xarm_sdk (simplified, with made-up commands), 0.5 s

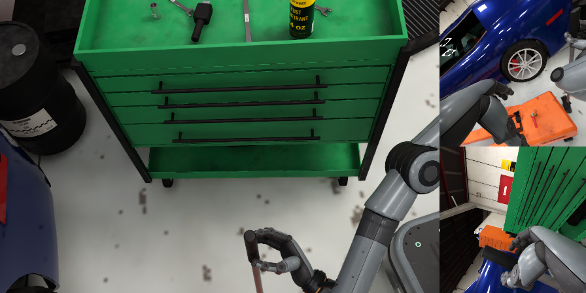R 707 -95 871, 89 -27 37, -22 -96 -17, 45, tips 17 16 124, 26 77 125, 6 78 125, -15 78 121. L 556 241 921, 0 0 -100, -100 0 0, 96, tips 17 13 122, 29 -106 123, 6 -107 125, -18 -107 121. Camera 753 206 1907, -3 -49 -87, -95 28 -12
right.set_servo_cartesian([707.1, -95.2, 871.2, -25.2, -65.8, -169.8])
right.set_gripper_position(399)
right.move_thumb(16.6, 16.0, 123.6)
right.move_index(26.3, 77.1, 125.0)
right.move_middle(5.6, 77.9, 124.5)
right.move_ring(-15.4, 78.2, 121.2)
left.set_servo_cartesian([556.4, 240.9, 921.2, 179.9, 0.0, -89.9])
left.set_gripper_position(850)
left.move_thumb(16.9, 12.7, 121.9)
left.move_index(29.1, -106.0, 123.5)
left.move_middle(5.6, -106.9, 124.6)
left.move_ring(-18.0, -107.0, 121.0)

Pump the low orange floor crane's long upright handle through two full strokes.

right.set_servo_cartesian([713.5, -97.3, 873.8, -25.2, -65.9, -169.7])
right.set_gripper_position(251)
right.move_thumb(16.6, 23.2, 123.6)
right.move_index(24.8, 65.8, 125.0)
right.move_middle(5.6, 68.1, 124.5)
right.move_ring(-14.9, 68.5, 121.2)
left.set_servo_cartesian([556.3, 241.0, 921.2, 179.9, 0.0, -89.9])
